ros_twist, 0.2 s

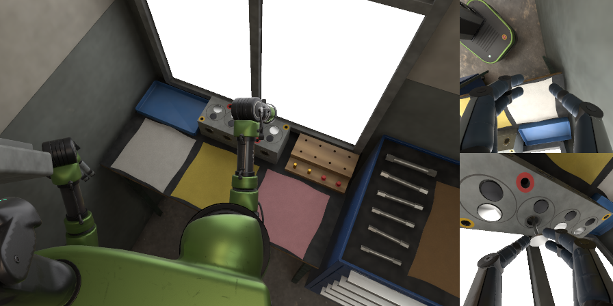R 637 -320 163, 45 16 -88, 0 98 18, 21, tips 0 -18 145, 12 18 146, -12 21 146. L 468 269 214, 0 0 -100, 76 64 0, 40, tips 0 29 146, 12 -28 147, -12 -28 147. Base. Camera -28 -263 1247, 44 4 -90, -6 -100 -7

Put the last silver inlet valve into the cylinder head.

right_twist: {linear: {x: 0.000, y: -0.002, z: -0.024}, angular: {x: 0.00, y: 0.00, z: 0.00}}
right_gripper: {position: 0.006}
right_thumb: {thumb_x: 0.000, thumb_y: 0.000, thumb_z: 0.000}
right_index: {index_x: 0.000, index_y: 0.000, index_z: 0.000}
right_middle: {middle_x: 0.000, middle_y: 0.000, middle_z: 0.000}
left_twist: {linear: {x: 0.000, y: 0.000, z: 0.000}, angular: {x: 0.00, y: 0.00, z: 0.00}}
left_gripper: {position: 0.040}
left_thumb: {thumb_x: 0.000, thumb_y: 0.000, thumb_z: 0.000}
left_index: {index_x: 0.000, index_y: 0.000, index_z: 0.000}
left_middle: {middle_x: 0.000, middle_y: 0.000, middle_z: 0.000}
cmd_vel: {linear: {x: 0.000, y: 0.000}, angular: {z: 0.00}}
